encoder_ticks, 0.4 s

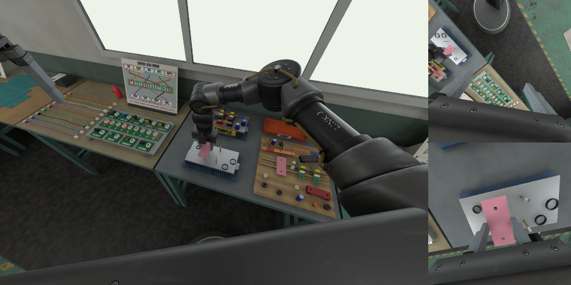R joints 90 -1 -113 73 -68 7 11, 551 -30 949, 0 0 -100, -43 -90 0, 47. L joints 161 37 -131 114 -79 51 165, 400 321 1362, 0 0 -100, -22 98 0, 110. Torso joints 843. Base. Camera 124 -10 1532, 61 -8 -79, -14 -99 0
3075,2038,760,2883,1278,2124,2173,47,3882,2464,554,3350,1149,2630,3921,110,843,0,0,2048

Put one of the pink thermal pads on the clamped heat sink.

3063,2035,754,2871,1286,2117,2167,37,3882,2464,554,3350,1149,2630,3921,110,843,0,0,2048
